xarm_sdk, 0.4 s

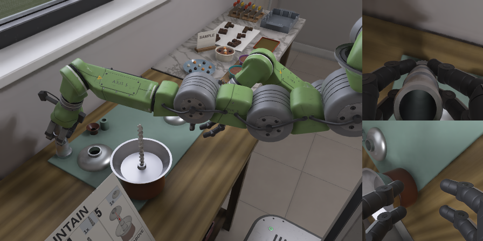R 433 200 140, 42 46 -78, -52 -58 -63, 42, tips 18 -29 146, 18 29 146, -18 29 147, -18 -29 146. L 778 440 95, 39 13 -91, 31 -95 -1, 12, tips 19 12 147, 18 -15 147, -18 -15 147, -18 14 146. Base. Camera 106 842 765, 40 -65 -64, -83 -55 5
right.set_servo_cartesian([432.8, 200.0, 139.7, -141.2, -0.3, -42.1])
right.set_gripper_position(281)
right.move_thumb(18.0, -28.9, 146.5)
right.move_index(18.4, 28.8, 146.5)
right.move_middle(-18.4, 28.9, 146.7)
right.move_ring(-18.4, -28.9, 146.4)
left.set_servo_cartesian([777.7, 440.1, 95.4, -179.6, -24.2, 17.7])
left.set_gripper_position(80)
left.move_thumb(18.8, 12.4, 146.8)
left.move_index(18.4, -15.5, 146.5)
left.move_middle(-18.4, -15.4, 146.8)
left.move_ring(-18.4, 13.8, 146.2)
base.move(0.0, 0.0, 0.0)

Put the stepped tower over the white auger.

right.set_servo_cartesian([432.9, 200.0, 139.6, -141.1, -0.2, -42.1])
right.move_thumb(18.0, -29.0, 146.5)
right.move_index(18.4, 28.4, 147.0)
right.move_middle(-18.4, 28.6, 146.8)
right.move_ring(-18.4, -29.4, 146.3)
left.set_servo_cartesian([778.0, 439.7, 98.5, -179.7, -24.2, 17.7])
left.set_gripper_position(0)
left.move_thumb(18.6, 2.2, 142.6)
left.move_index(18.4, -1.0, 140.4)
left.move_middle(-18.4, 1.6, 139.9)
left.move_ring(-18.4, 1.5, 140.9)
base.move(0.1, 0.1, 0.0)
